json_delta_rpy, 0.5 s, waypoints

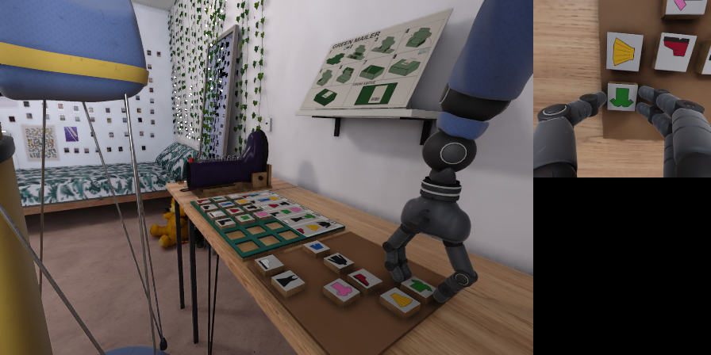R 512 -620 776, 1 0 -100, 20 98 0, 51, tips 0 -38 176, 15 37 178, -15 36 178. Camera -17 -719 1083, 66 71 -23, 74 -68 4

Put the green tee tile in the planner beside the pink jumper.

{"arm": {"position": {"x": -0.4, "y": -0.3, "z": -3.8}, "rotation": {"roll": 0.0, "pitch": -0.1, "yaw": 0.0}, "grip": 0.28, "thumb": {"thumb_x": 0.0, "thumb_y": 4.0, "thumb_z": 0.0}, "index": {"index_x": 0.0, "index_y": -4.0, "index_z": 0.0}, "middle": {"middle_x": 0.0, "middle_y": -4.0, "middle_z": 0.0}}}
